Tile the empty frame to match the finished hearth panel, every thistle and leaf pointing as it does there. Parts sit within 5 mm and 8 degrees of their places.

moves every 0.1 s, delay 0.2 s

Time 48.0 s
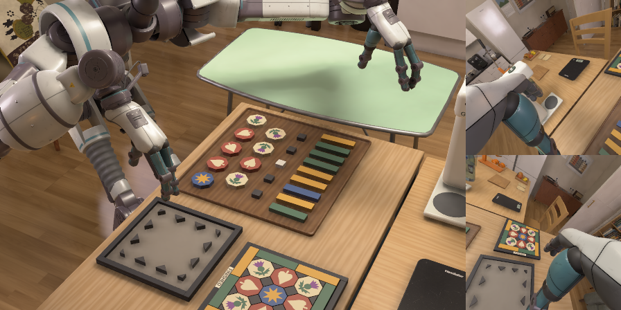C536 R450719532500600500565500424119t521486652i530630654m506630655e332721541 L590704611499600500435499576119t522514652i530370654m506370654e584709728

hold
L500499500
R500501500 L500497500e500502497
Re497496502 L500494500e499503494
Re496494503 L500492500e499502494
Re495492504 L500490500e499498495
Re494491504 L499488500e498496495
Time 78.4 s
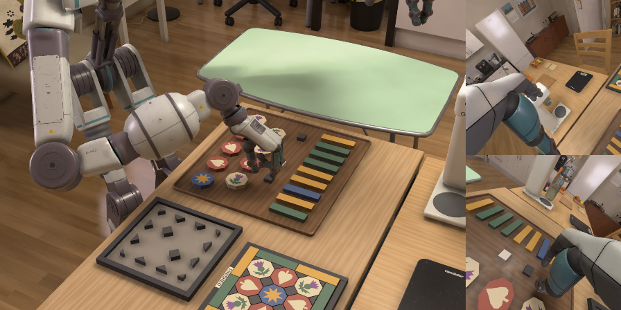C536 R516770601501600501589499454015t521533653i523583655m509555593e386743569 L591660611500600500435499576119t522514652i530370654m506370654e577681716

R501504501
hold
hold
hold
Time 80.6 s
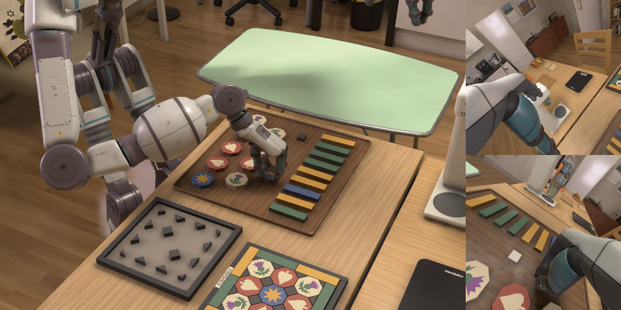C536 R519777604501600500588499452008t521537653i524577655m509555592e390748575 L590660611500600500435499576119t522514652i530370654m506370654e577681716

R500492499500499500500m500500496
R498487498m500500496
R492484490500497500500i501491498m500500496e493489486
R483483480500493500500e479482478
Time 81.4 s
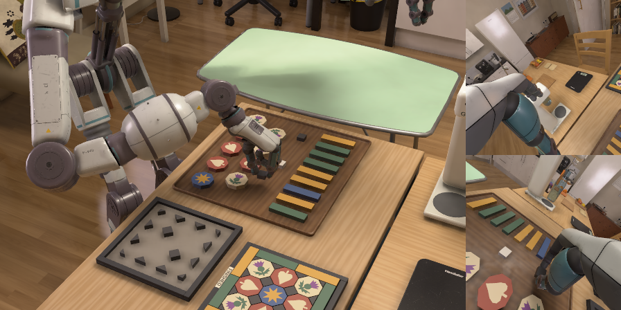C536 R512769597501600499592499461007t521538653i523577655m509554582e382741567 L591660611499600500435500576119t522514652i530370654m506370654e577681716

R467499461501486500500
R466500460500486500500
R466500460500486500500
R466500460501486500500
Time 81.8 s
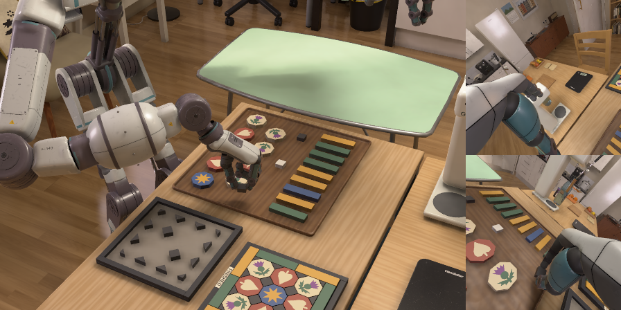C536 R498768581501600500598499481007t521538653i523577655m509555579e361728558 L590660611500600500435500576119t522514652i530370654m506370654e577681716

R467500461501486500500
R467501460501486500500
R467501461501486500500
R467501461500486501500
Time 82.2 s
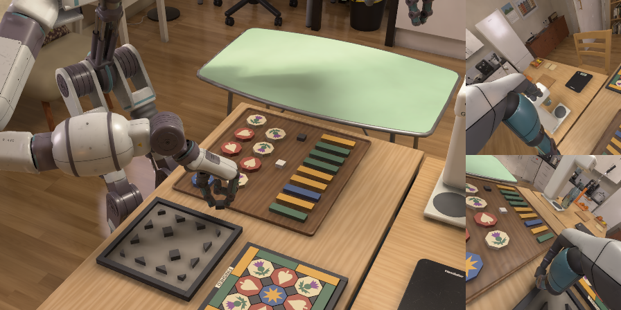C536 R484768564501600500600499502007t521538653i523577655m509555579e344715553 L590660611500600500435500576119t522514652i530370654m506370654e577681716

R471503465500487501500
R476505471501489500500e488486499
R484507481501493500500
R493506491
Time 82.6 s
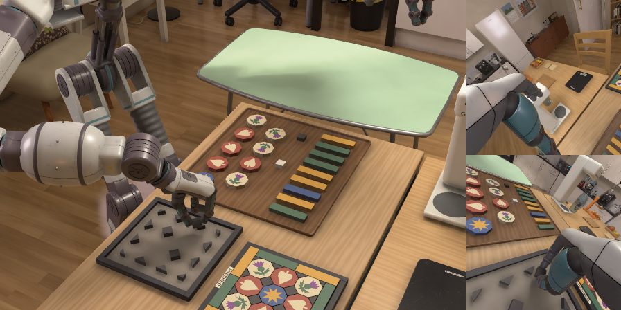C536 R470769548501600500598499522007t521538653i523577655m509555579e333705552 L590660611500600500435500576119t522514652i530370654m506370654e577681716

R499506499
hold
hold
hold
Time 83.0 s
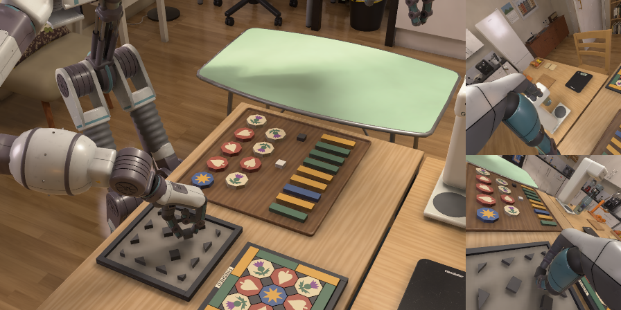C536 R466771543501600501596499528007t521538653i523577655m509555579e331703553 L590660611500600500435499576119t522514652i530370654m506370654e577681716

R500500501499502501500
R501501501499503501500
R501503501
R500505500
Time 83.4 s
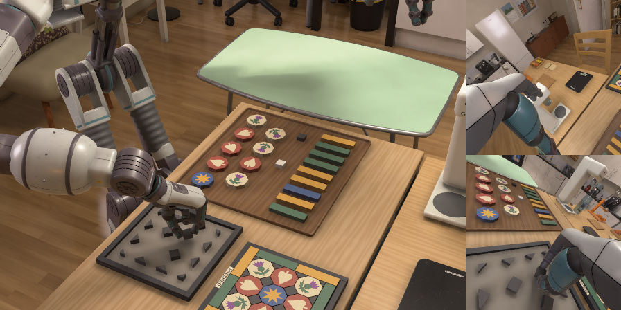C536 R466771543501600500596499528007t521538653i523577655m509555579e331703553 L590660611500600500435499576119t522514652i530370654m506370654e577681716

R500507500
R500509500
R500509500
R500507499
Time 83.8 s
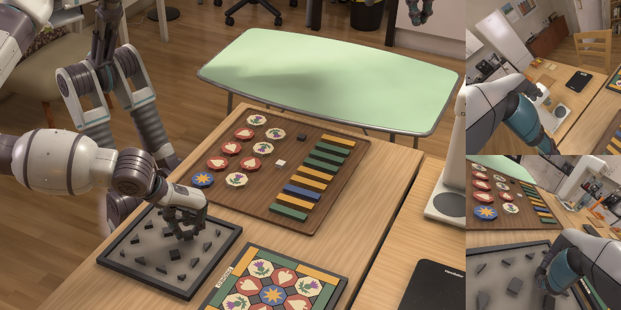C536 R466773544500600500597500525007t521538653i523577655m509555579e332704553 L590660611500600500435499576119t522514652i530370654m506370654e577681716

hold
hold
hold
Rt501507498i501494498
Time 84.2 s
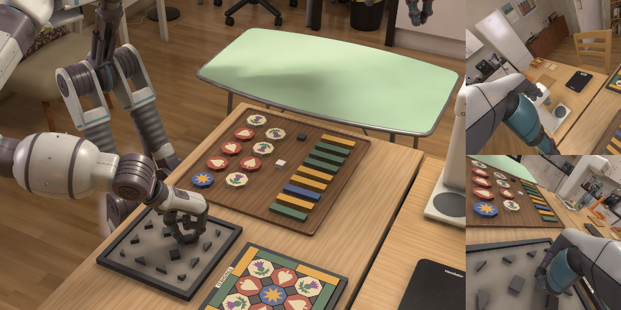C536 R466776544500600500597500525007t521538653i523577655m509555579e332705553 L590660611500600500435499576119t522514652i530370654m506370654e577681716

R500500500t500502499i500498499
Rt500499500i500501500
hold
Rt500499500
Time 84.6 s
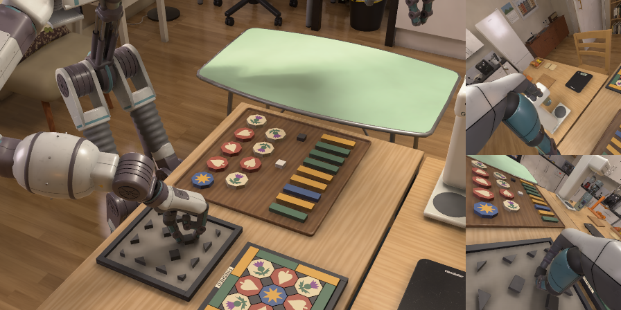C536 R466776544500600500597500525008t521537653i523578655m509555579e332705553 L590660611500600500435499576119t522514652i530370654m506370654e577681716

Rt500499500i500501500
Rt500497500i499503500
Rt500495500i499506500m500499504
Rt500497500i499504500m500499508
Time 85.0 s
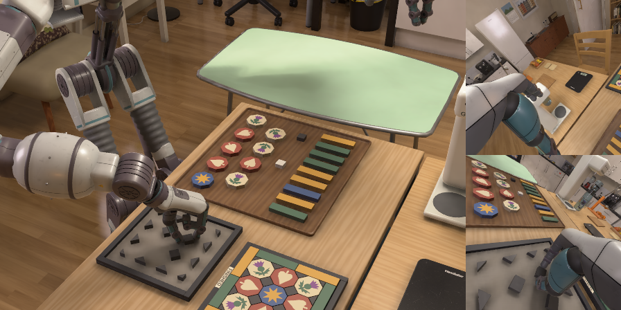C536 R466776544500600500597500525011t521536653i523579655m509555579e332705553 L590660611500600500435499576119t522514652i530370654m506370654e577681716

Ri500502500m500498509
R500499500m499500507
R500497500m499501506
R500493501m500500503
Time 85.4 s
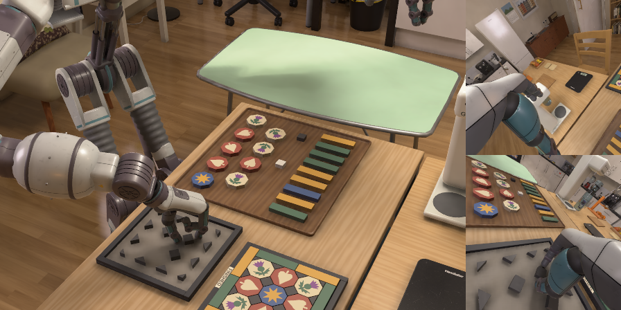C536 R466776544500600500597500525016t521532653i523584655m509553587e332705553 L590660611500600500435499576119t522514652i530370654m506370654e577681716

R503489504m500500503
R508486510500498500500
R517488524500495500500m500501501
R526492536500492500500
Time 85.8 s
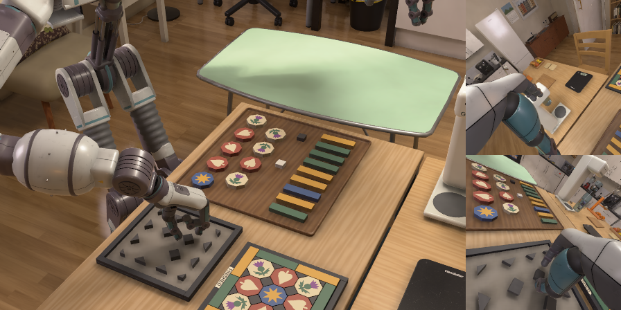C536 R467773544500600500597500525016t521532653i523584655m509554592e332704553 L590660611500600500435499576119t522514652i530370654m506370654e577681716

R531496543500490500500e530513494
R531498543500490500500e533513495
R532499543500491500500e535515497
R531500543501491500500e537517498
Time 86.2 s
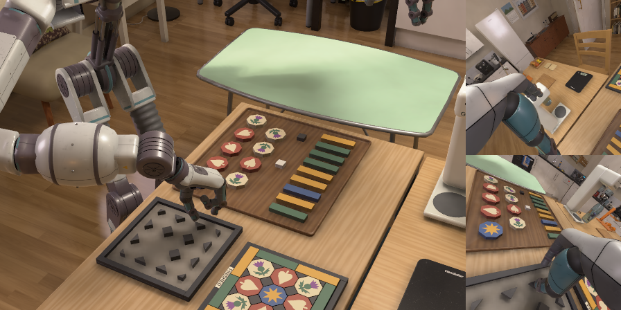C536 R478769560500600499593500537016t521532653i523584655m509554593e341708551 L590660611500600500435499576119t522514652i530370654m506370654e577681716

R531500543501490500500e538517499
R531500544500490500500e540516501
R532499544500490499500e542514502
R531500544500491500500
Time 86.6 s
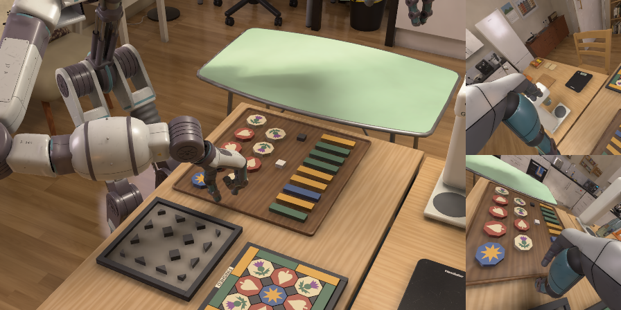C536 R490770576500600500588500548016t521532653i523584655m509554593e356715550 L590660611500600501435499576119t522514652i530370654m506370654e577681716

R531500543500491500500
R531500543500490500500
R532500543501490499500
R531500544501491499500
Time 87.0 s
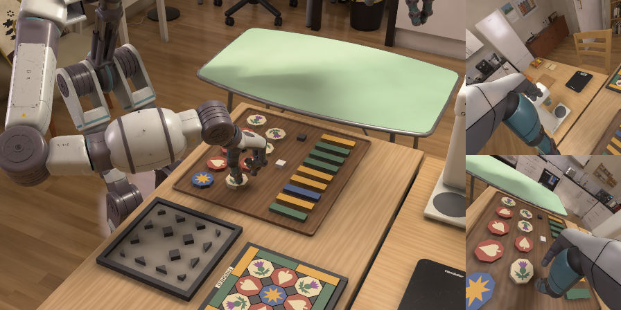C536 R505769597500600500579500562016t521532653i523584655m509554593e375721551 L590660611500600500435499576119t522514652i530370654m506370654e577681716

R531500544500491500500e547507511
R531499543500490500500e548504512
R531499543500490500500e548504514
R531500544500491499500e547505517
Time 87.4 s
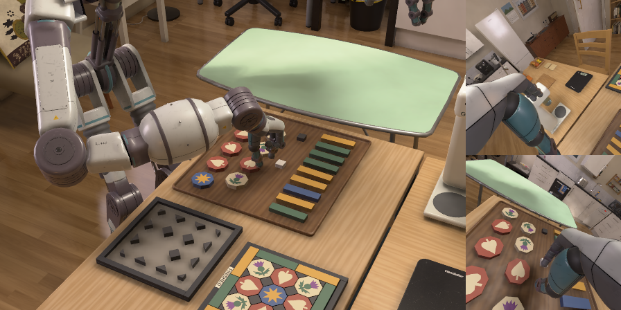C536 R519769616500600500569500572016t521532653i523584655m509554593e395726555 L590660611500600500435499576119t522514652i530370654m506370654e577681716

R531500544500491499500
R531499542500491499500
R531500543500490500500
R530501542501491500500
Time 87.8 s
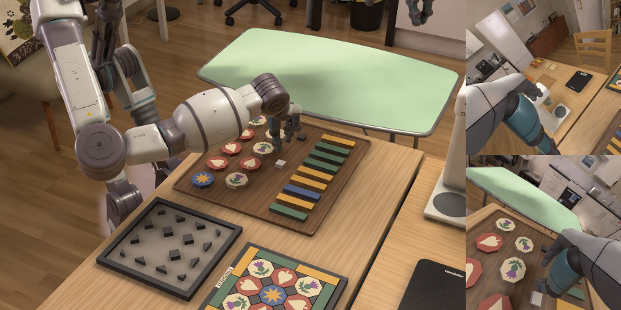C536 R532769634500600500558500581016t521532653i523584655m509554593e416727562 L590660611500600500435499576119t522514652i530370654m506370654e577681716

R526501537501492499500
R520503528500494499500
R511504515
R504504505500499500500
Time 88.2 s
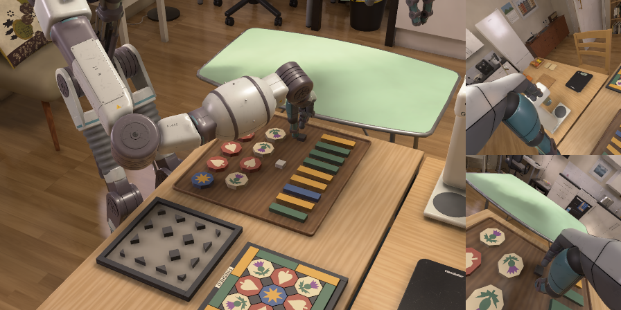C536 R544770651500600501547499588016t521532653i523584655m509554593e435728573 L591660611500600500435499576119t522514652i530370654m506370654e577681716

R500503500
hold
hold
R500501500
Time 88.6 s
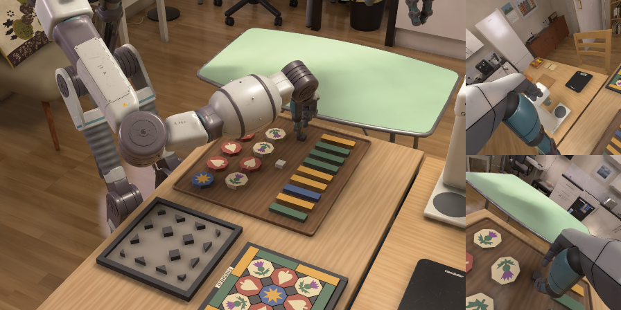C536 R546771654500600500545500589016t521532653i523584655m509554593e439728577 L590660611500600500435499576119t522514652i530370654m506370654e577681716

R500506500500500499500
R500511500500499499500
R500514500e498502501
R500513501
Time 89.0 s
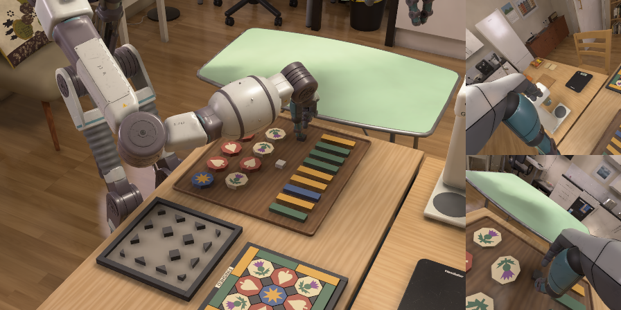C536 R546773654501600500545499589016t521532653i523584655m509554593e438729577 L590660611500600500435499576119t522514652i530370654m506370654e577681716

R500509500
hold
hold
R500499500
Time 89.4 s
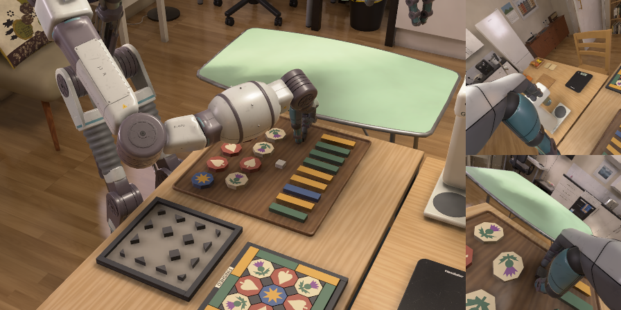C536 R546778654501600501545499590016t521532653i523584655m509554593e438730577 L590660611500600500435499576119t522514652i530370654m506370654e577681716

Rt501502500i500497500
Rt501505500i501494500
Ri500494500
Rt500505500i501494500
Rt500504500i501494500
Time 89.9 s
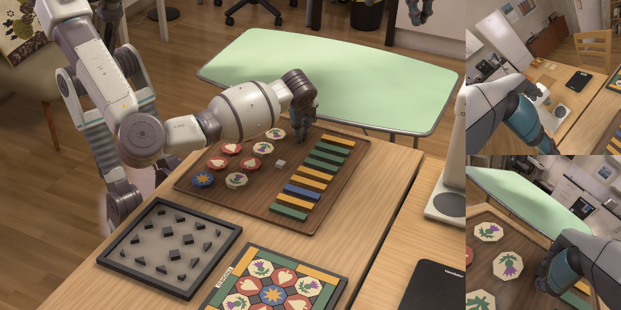C536 R546777654501600500545499589011t522536653i523580655m509554593e438730577 L590660611500600500435499576119t522514652i530370654m506370654e577681716

Rt500502499i501496499
Rt501505498i501493497m500500497
Rt501509497i501491496m500499496
Ri501492498m500500496
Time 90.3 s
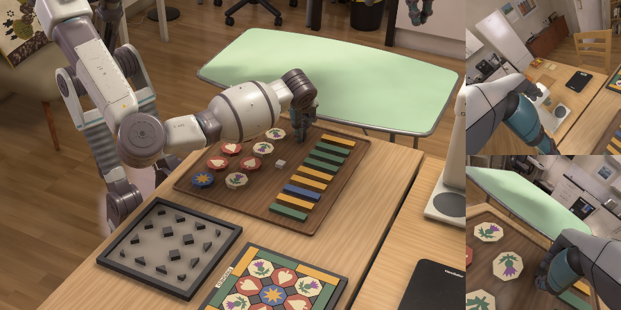C536 R546777654501600500545499589009t521536653i524577655m509555593e438730577 L590660611500600500435499576119t522514652i530370654m506370654e577681716

R500497500t501510498m500500496
R500493499m500500496
R498488497500501500500t501509498m500500496
R494484493500502500500
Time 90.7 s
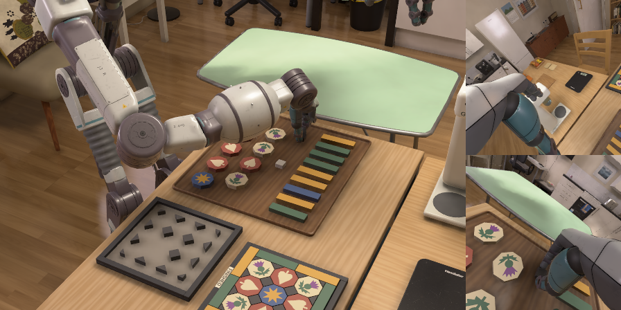C536 R546777654501600500545499589007t522537653i524576655m509554587e438730577 L590660611500600500435499576119t522514652i530370654m506370654e577681716

R484483482500504500500m500500496
R474485470500506500500
R467490462500507500500m500500496
R464494458500508501500
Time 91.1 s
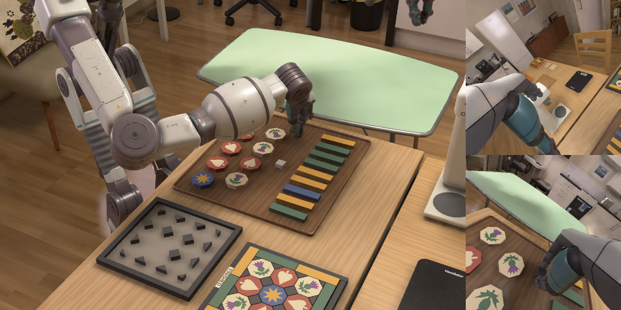C536 R542770648501600500549499587007t522538653i524576655m509555582e434728573 L591660612499600500435500576119t522514652i530370654m506370654e577681716

R463498457501509501500m500501498e450496474
R464500457501509501500
R463501457500508501500
R463501457500508500500
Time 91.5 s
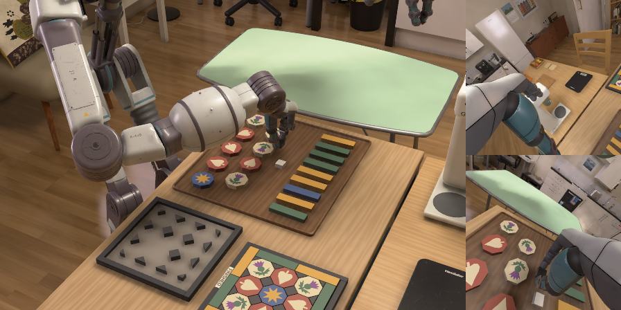C536 R526768630501600501559499581008t522538653i524576655m509555579e414727562 L590660611500600500435500576119t522514652i530370654m506370654e577681716

R463500457500509500500
R463500457500509501500
R463500456500509501500e449486488
R463501457500508501500
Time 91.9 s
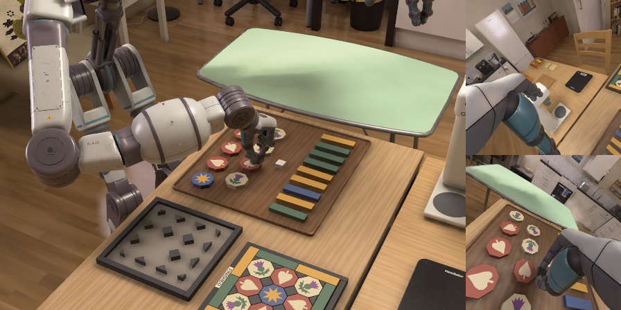C536 R510768612502600500569499572008t522538653i524576655m509555579e391725555 L590660611500600500435500576119t522514652i530370654m506370654e577681716

R464500457500508500500
R463500457500509501500
R463500457500509501500
R463500457500509500500
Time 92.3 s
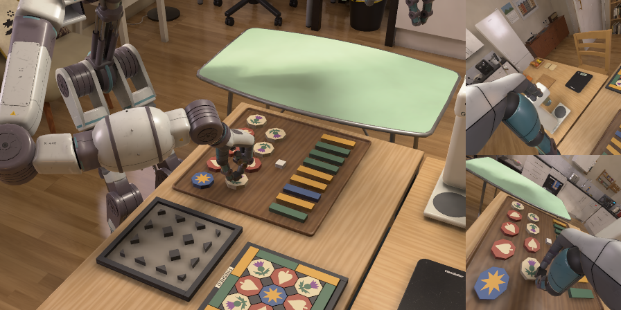C536 R494768593501600500578499563008t522538653i524576655m509555579e368719551 L590660611500600500435500576119t522514652i530370654m506370654e577681716

R463501457500508500500e454478500
R463501457500508501500
R464500456500509501500
R463500457500509500500
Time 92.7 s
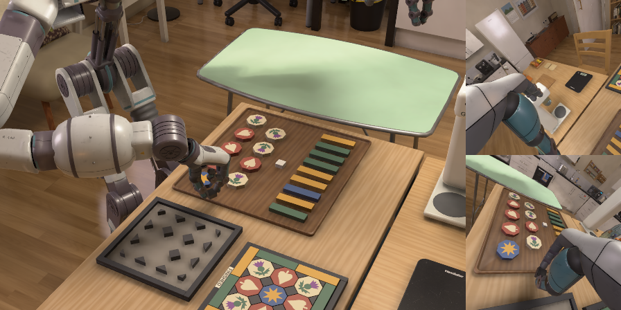C536 R478768575501600500585499553008t522538653i524576655m509555579e347711551 L590660611500600500435500576119t522514652i530370654m506370654e577681716

R463500457500509500500
R463500457500509501500
R463501457500508501500e469476506
R465502458499508500500e472476506
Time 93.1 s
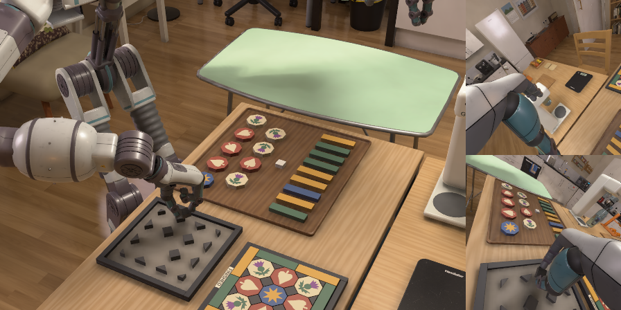C536 R462768557501600501591499541008t522538653i524576655m509555579e330702553 L590660611500600500435500576119t522514652i530370654m506370654e577681716

R470504465499507500500
R476506473500506500500
R486507485
R496506494
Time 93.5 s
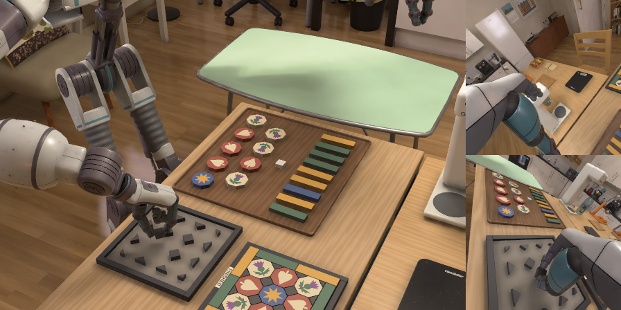C536 R448769541501600500595499530008t522538653i524576655m509555579e318693556 L590660611500600500435500576119t522514652i530370654m506370654e577681716

hold
R501502501499500501500
hold
hold
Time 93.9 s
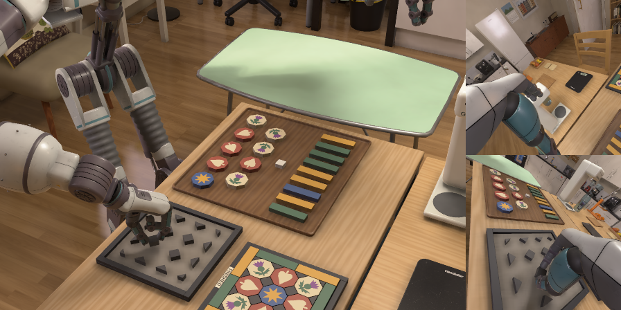C536 R446771538501600500596499528008t522538653i524576655m509555579e316692557 L590660611500600500435499576119t522514652i530370654m506370654e577681716

R500500500500502500500
R500501500501504500500
R500503500t502509498
R500505500
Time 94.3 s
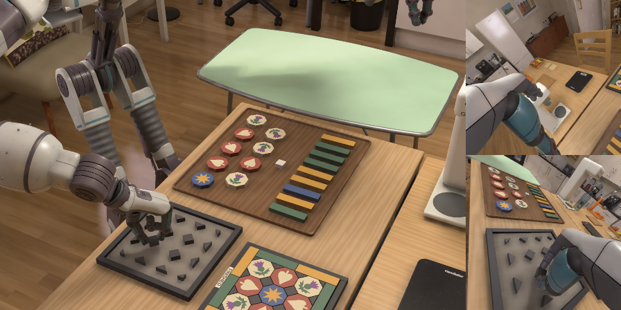C536 R446771538500600500596500527008t522538653i524576655m509555579e316692557 L590660611500600500435499576119t522514652i530370654m506370654e577681716

R500507500
R500508500
R501508500
R500507500
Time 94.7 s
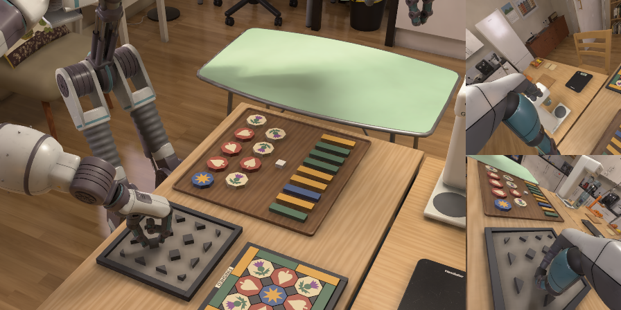C536 R446774538500600501597499525008t522538653i524576655m509555579e316693557 L590660611500600500435499576119t522514652i530370654m506370654e577681716

R500504499
hold
hold
hold
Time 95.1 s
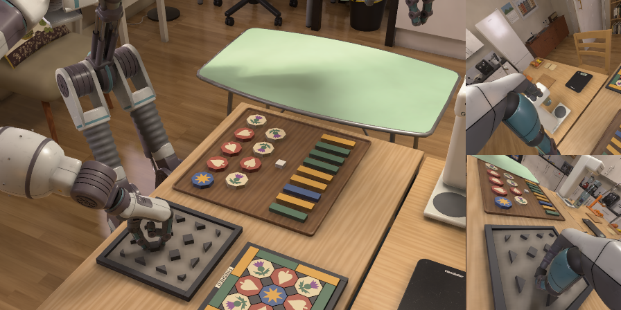C536 R446776538501600501597499525008t522538653i524576655m509555579e316694557 L590660611500600500435499576119t522514652i530370654m506370654e577681716

Rt501504499i501496499
R500500500t500499500i500499500
Ri500501500
R500499500
R500496500t500499500i500501500
R500493500i500501500
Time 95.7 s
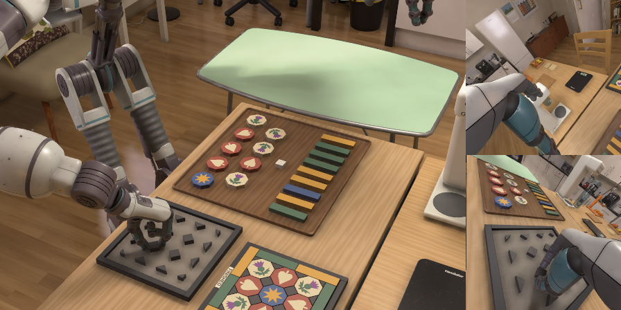C536 R446776538500600500597499525010t522536653i524578655m509555579e316694557 L590660611500600500435499576119t522514652i530370654m506370654e577681716

R500490500t500495500i499505500m500500501
R500490500t500496500m500499506
R500493500t499498500m500500507
Rm500500507
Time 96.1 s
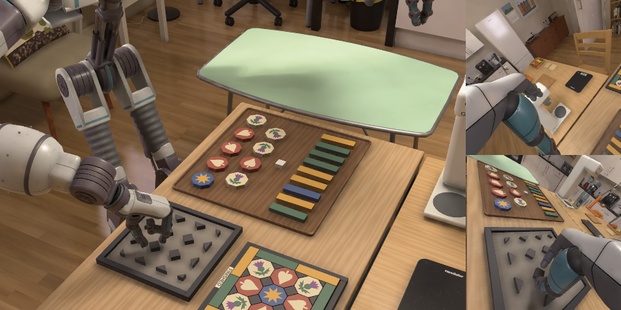C536 R446773538500600500597499525014t522533653i523581655m509555580e316693557 L590660611500600500435499576119t522514652i530370654m506370654e577681716

Rm500501505
Rm500500503
Ri500501499m500500503
R500498501t500496500i499504499m500500503
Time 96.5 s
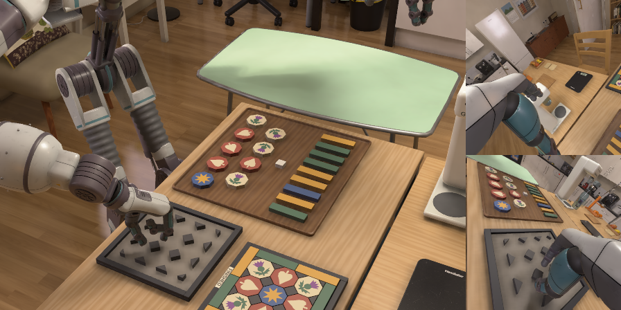C536 R446772538500600500597499525016t521532653i523583655m509555588e315693557 L590660611500600500435499576119t522514652i530370654m506370654e577681716

R501495502t500493500i499507500
R506493507t500490500i498510500m500500502
R512493515t500489500i499511500
R522496527500499500500t500490500i499510500m500499501
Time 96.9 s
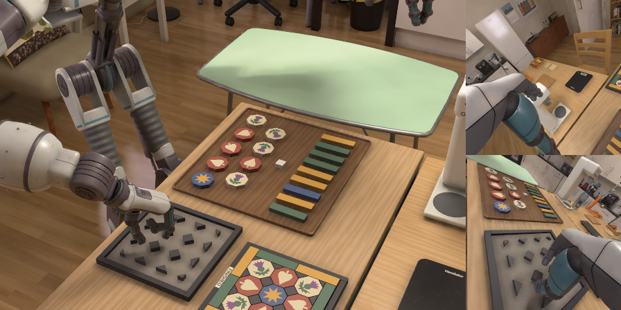C536 R446771538501600500597499525022t521529653i522587655m509555591e315692557 L590660611500600500435499576119t522514652i530370654m506370654e577681716

R530499538t500493500e518513494
R533500543500499500500
R534499543
R533500544500498500500
